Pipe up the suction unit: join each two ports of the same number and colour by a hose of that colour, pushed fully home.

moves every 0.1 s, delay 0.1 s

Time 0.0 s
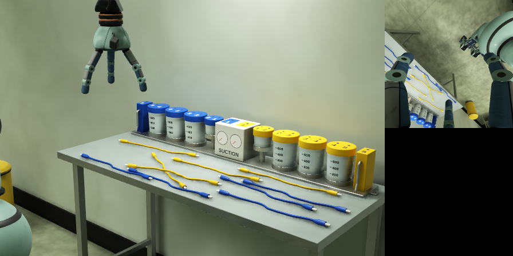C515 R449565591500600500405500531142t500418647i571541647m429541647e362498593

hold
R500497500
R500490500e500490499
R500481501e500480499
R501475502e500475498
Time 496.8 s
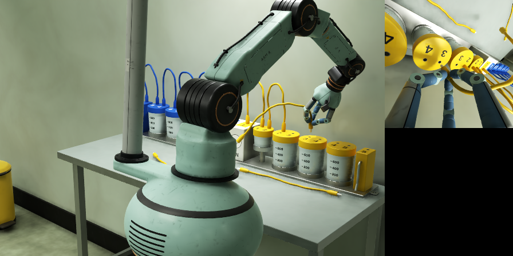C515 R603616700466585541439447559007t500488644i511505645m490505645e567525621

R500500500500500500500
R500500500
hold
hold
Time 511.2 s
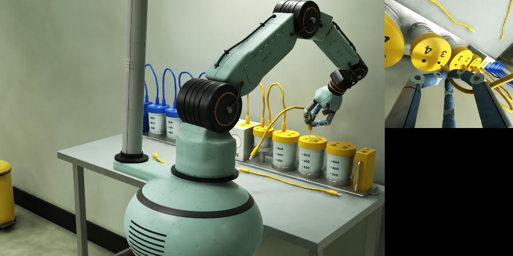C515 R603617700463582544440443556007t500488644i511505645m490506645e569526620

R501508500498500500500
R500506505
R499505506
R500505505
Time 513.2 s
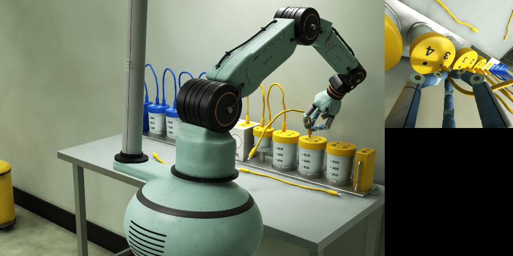C515 R603622702463583542440444558007t500488644i511505645m490506645e570531623

R501505499501500502500
R502506499502500505500
R503506499502500507500
R502505499502500507500
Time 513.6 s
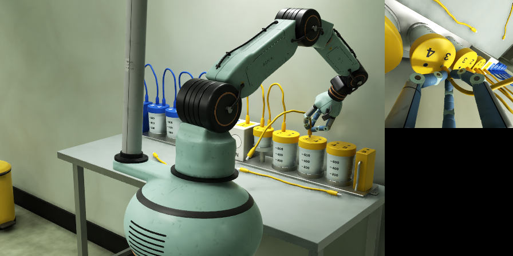C515 R603623701460580544443441557007t500488644i511505645m490506645e572534622

R501504500
hold
hold
hold
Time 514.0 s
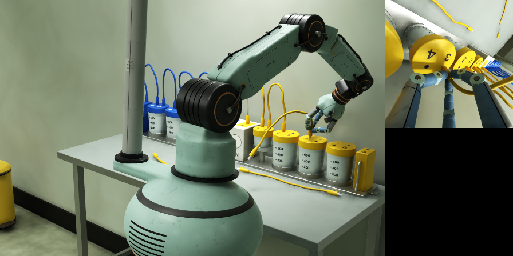C515 R604623701456578545446437556007t500488644i511505645m490506645e573535622

hold
hold
R500503500t500525483i465481468m534480468
R500506500t500529478i461478460m538478460
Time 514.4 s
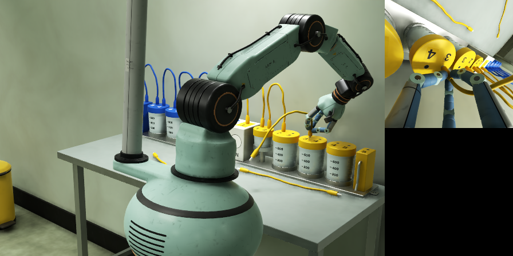C515 R604623701456578545446437556007t500489644i511505645m490506645e573535622

R500508500i461478459
R500511500t500529478m538477459
R500513501i460477458m539476458
R500514501t500529478i460477457m539475457
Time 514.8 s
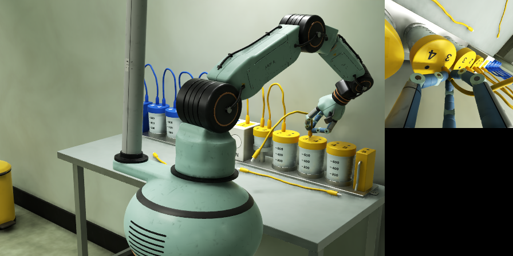C515 R604624701456578545446437555006t500491642i510506645m491507645e574536622

R499514501
R499515501m539475457
R499515501
R499515502
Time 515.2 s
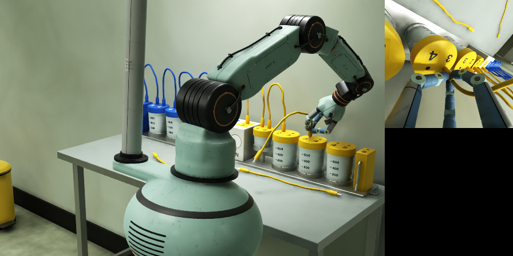C515 R604625701456577546446437555007t500492642i511508645m491509645e574536622

R499515502t500526480i460475458m538474458
R499516502
hold
Rt500525481i461475459m538474459
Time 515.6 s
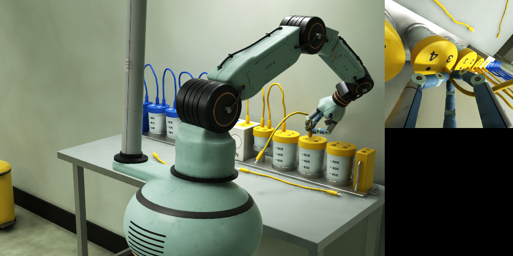C515 R604625701456577546446437555007t500493642i511508645m491510645e574537622

hold
hold
hold
hold
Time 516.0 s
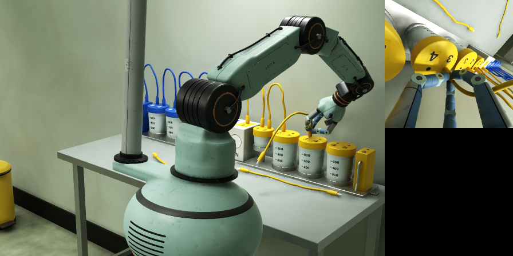C515 R604625701456577546446436555007t500493642i511509645m491510645e574537622

hold
hold
R499517502
R499518503
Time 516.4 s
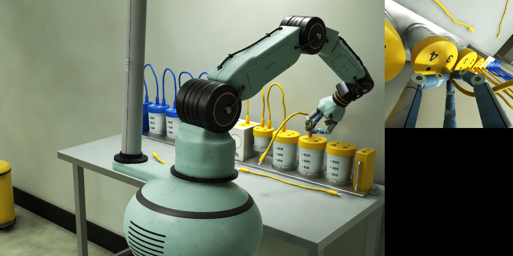C515 R604625701456577546446436555007t500493642i511509645m491510645e574537622

R498519504
hold
R498516504i460473457m539472457
R498517505t500525481i459473455m540472455
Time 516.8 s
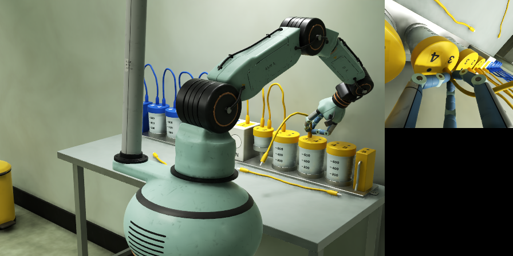C515 R604626701456577545446437555007t500494641i511510645m491510645e574538623

R498518505
R498519505
R498519504
R498520503
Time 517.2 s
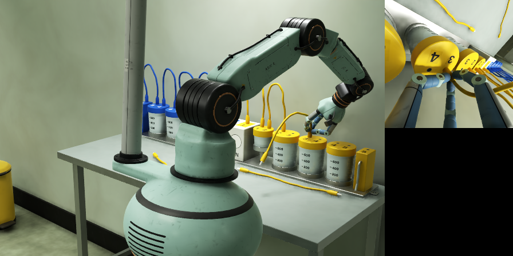C515 R604626701456578545446437555007t500495640i510510645m491511645e574538623

R498520502
hold
hold
hold
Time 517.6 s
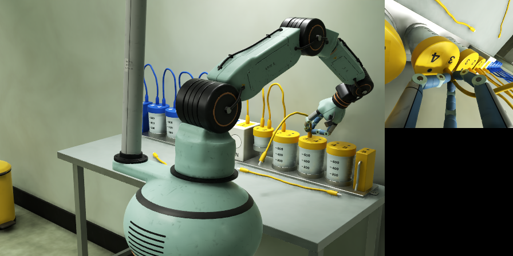C515 R604626701456577546446437555007t500496640i510511645m491512645e574538623

hold
hold
hold
hold
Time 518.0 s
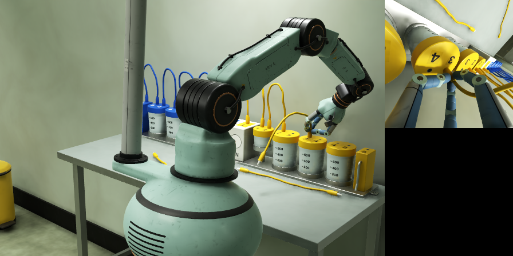C515 R604626701456577546446437555007t500496640i510511645m491512645e574538623

hold
hold
hold
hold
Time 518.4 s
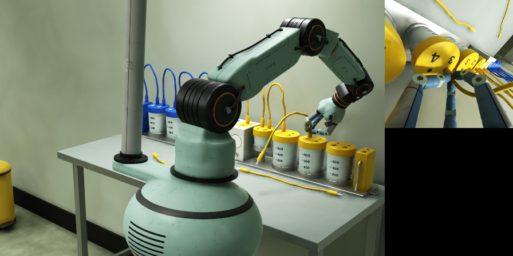C515 R604626701456577546446437555007t500496640i510511645m491512645e574538622

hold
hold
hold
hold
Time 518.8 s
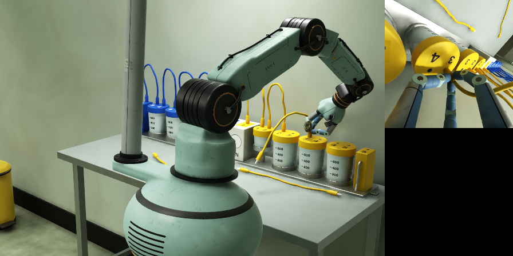C515 R604626701456577546446437555007t500496640i510511645m491512645e574538622

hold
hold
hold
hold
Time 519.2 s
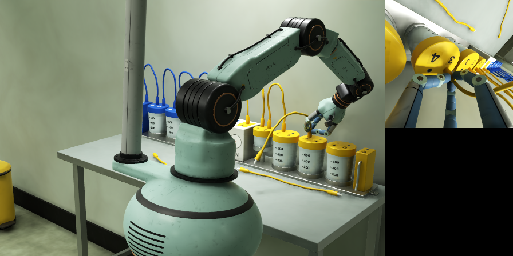C515 R604626701456577546446437555007t500496640i510511645m491512645e574538623

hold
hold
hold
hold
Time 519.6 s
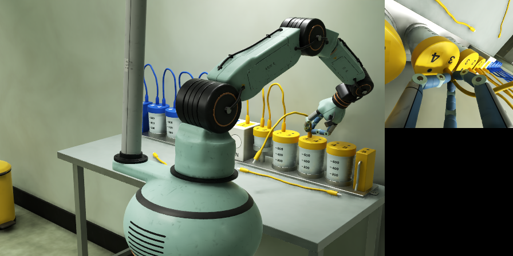C515 R604626701456577546446437555007t500496640i510511645m491512645e574538623

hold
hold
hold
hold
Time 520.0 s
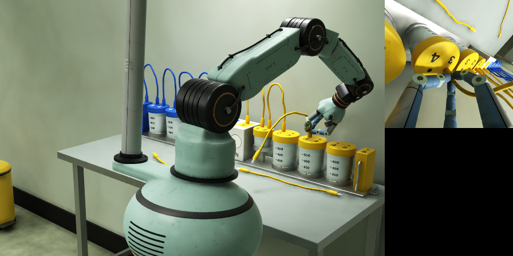C515 R604626701456577546446437555007t500496640i510511645m491512645e574538623

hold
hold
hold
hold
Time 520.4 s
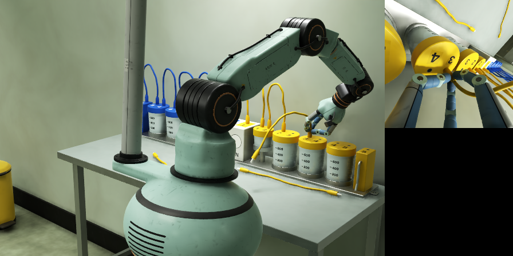C515 R604626701456577546446437555007t500496640i510511645m491512645e574538623

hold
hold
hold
R497508503t500520485i462474461m537474461
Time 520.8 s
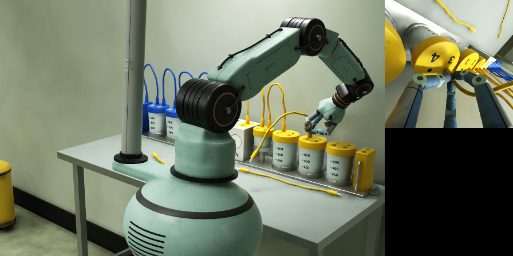C515 R604626701456577546446437555007t500496640i510511645m491512645e574538623

R498499503t500504496i478483482m521483482
R498498502t500486504i503498498m497498498
R499499501t500480505i513505501m486505501
R501494499t500479506i514508502m484507502
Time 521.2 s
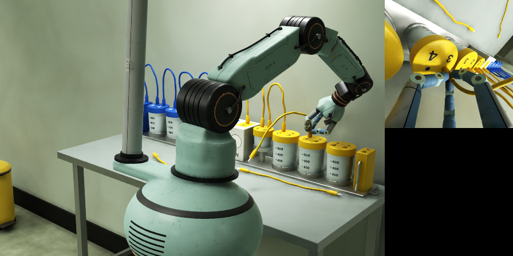C515 R603625702456578544446438556011t500488642i512507645m489507644e573537623

R503487497i513507502m486507502
R503477495t500496501i505503501m495503501
R501470493499500500500t500501500i501500500
R494462490499499499500i499499500m502499500
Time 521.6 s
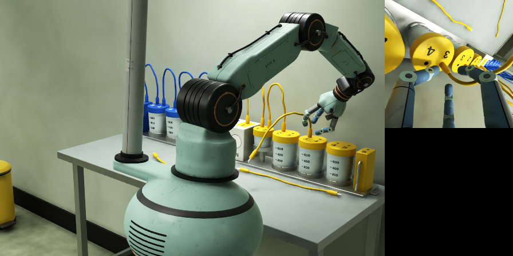C515 R605617701456578545446437556042t500471647i525514647m475514647e572531620

R486459487498498498500t500502500m501499500
R474464483496495495500i499500500
R465476479494493493500
R461487477493491491500
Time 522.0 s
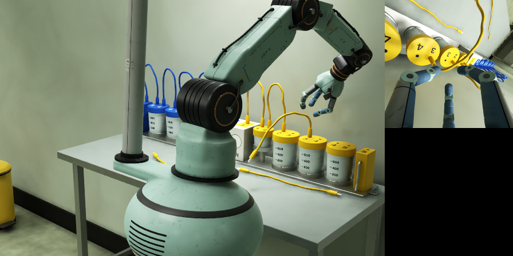C515 R597601694459582540440443556039t500473647i524514647m476514647e562513615

R458495475492489489500
R461499475491488489500
R466500476491489489500
R469500477491489488500
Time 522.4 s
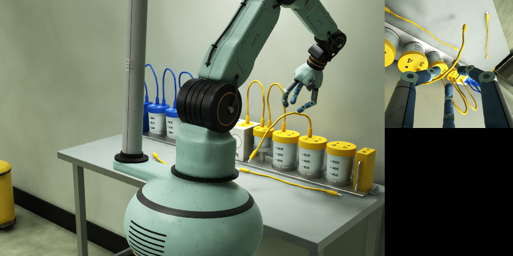C515 R580599683468592524424460551039t500473647i524514647m476514647e548500610

R470501477491489488500
R471504478491489489500
R473511478491489489500
R477525479492490490500
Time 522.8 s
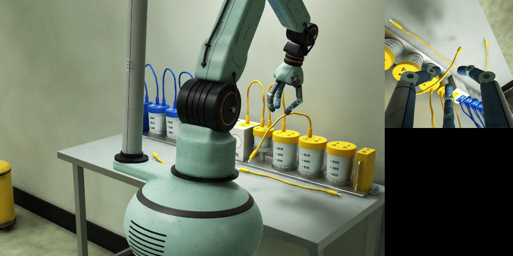C515 R567601673483598507411481541039t500473647i524514647m476514647e537493606

R481536481492491491500
R486535485494493493500
R492525491497495495500
R496513495498498497500
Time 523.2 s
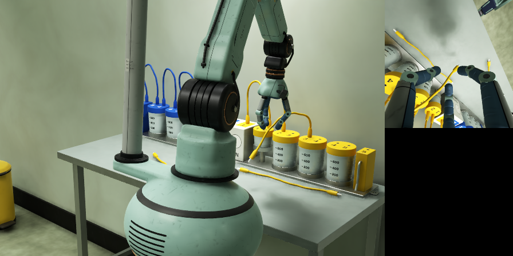C515 R560614665495600496405496531039t500473647i524514647m476514647e534494610

R498505498
hold
hold
hold
